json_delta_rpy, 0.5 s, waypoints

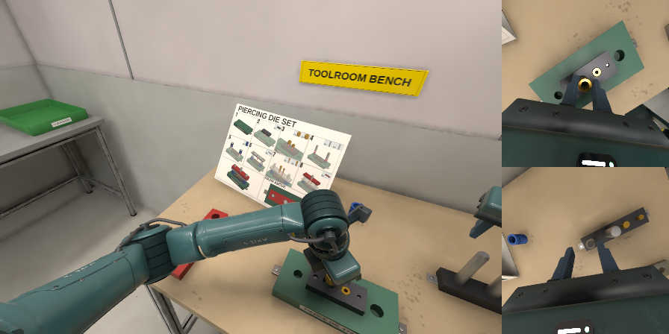R 485 -381 1029, 32 -18 -93, -49 -87 0, 42. L 402 -96 940, 15 -28 -95, -87 -49 0, 24. Base. Camera 115 19 1389, 80 18 -57, 22 -98 0

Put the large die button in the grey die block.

{"right": {"position": {"x": 4.2, "y": -10.8, "z": 1.7}, "rotation": {"roll": -0.3, "pitch": -0.2, "yaw": -0.1}}, "left": {"position": {"x": 0.7, "y": -0.8, "z": -2.2}, "rotation": {"roll": -0.2, "pitch": -0.1, "yaw": 0.1}, "grip": 0.00}, "base": {"forward": -0.3, "left": 0.3, "turn_left": 0.0}}
